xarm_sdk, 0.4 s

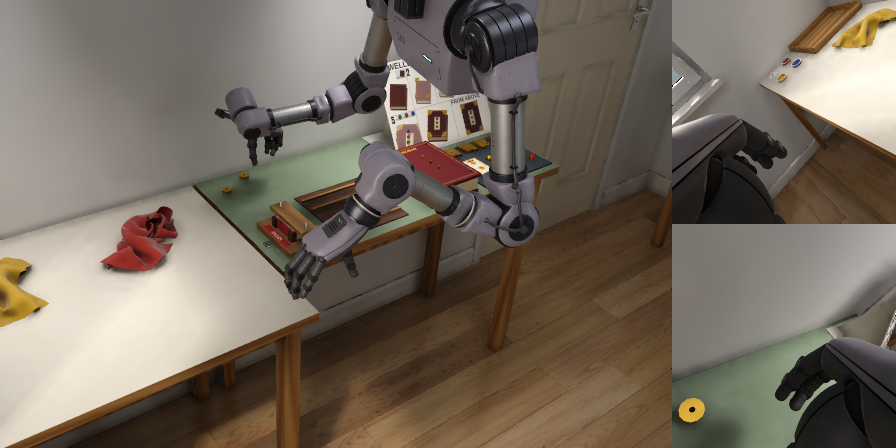R 273 -487 103, 0 -1 -100, -77 -64 1, 55, tips 15 12 124, 24 82 125, 5 82 125, -11 40 66, -27 38 59. L 370 290 272, 0 0 -100, -100 0 0, 96, tips 15 12 123, 26 -105 124, 5 -106 125, -16 -106 122, -40 -102 103. Base. Camera 716 1214 1039, -31 -78 -55, -94 34 4
right.set_servo_cartesian([272.9, -487.4, 103.2, 179.6, -0.1, -50.1])
right.set_gripper_position(489)
right.move_thumb(15.2, 11.5, 124.4)
right.move_index(23.6, 81.5, 125.3)
right.move_middle(5.0, 82.0, 125.3)
right.move_ring(-11.3, 40.2, 66.0)
right.move_little(-27.0, 37.6, 59.3)
left.set_servo_cartesian([370.0, 290.5, 271.8, 180.0, 0.0, -90.0])
left.set_gripper_position(850)
left.move_thumb(15.0, 12.0, 123.1)
left.move_index(25.9, -105.4, 124.4)
left.move_middle(5.0, -106.2, 125.3)
left.move_ring(-16.1, -106.3, 121.7)
left.move_little(-39.7, -102.0, 103.2)
base.move(0.0, 0.0, 0.0)

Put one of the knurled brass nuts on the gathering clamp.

right.set_servo_cartesian([280.4, -498.4, 91.1, 178.9, -1.4, -50.1])
right.set_gripper_position(487)
right.move_thumb(15.1, 11.8, 124.4)
right.move_index(23.7, 81.4, 125.3)
right.move_middle(5.0, 81.9, 125.4)
right.move_ring(-11.5, 40.1, 65.5)
right.move_little(-27.1, 37.6, 59.4)
left.set_servo_cartesian([369.9, 290.4, 271.8, 180.0, 0.0, -90.1])
left.move_thumb(15.0, 11.9, 123.1)
base.move(0.4, 0.1, 0.0)
